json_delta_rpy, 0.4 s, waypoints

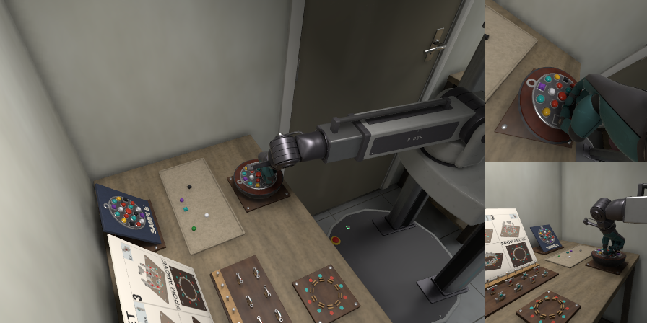R 606 -117 60, 1 5 -100, -10 -99 -5, 0, tips 18 37 104, 19 57 104, 7 34 77, -8 29 69, -17 31 61. Base. Camera 882 548 828, -21 -69 -69, -96 29 0

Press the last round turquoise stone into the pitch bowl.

{"arm": {"position": {"x": 0.5, "y": 0.3, "z": 2.6}, "thumb": {"thumb_x": 0.1, "thumb_y": -0.9, "thumb_z": 0.1}, "index": {"index_x": 0.2, "index_y": 0.6, "index_z": -0.1}, "middle": {"middle_x": -0.2, "middle_y": -0.2, "middle_z": 0.4}, "ring": {"ring_x": 0.0, "ring_y": 0.0, "ring_z": 0.9}, "little": {"little_x": 0.7, "little_y": 0.1, "little_z": 0.4}}, "base": {"forward": -0.2, "left": 0.0, "turn_left": 0.0}}
